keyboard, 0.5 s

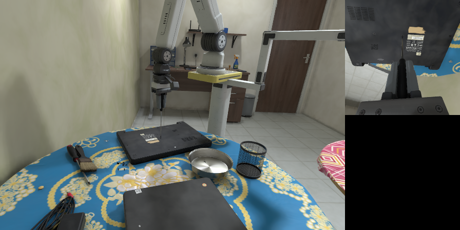R -35 231 741, 0 100 0, -79 0 -62, 11. Camera 401, 1 34 94, 100 -4 0

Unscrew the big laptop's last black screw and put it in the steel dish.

> s2 q51 x11
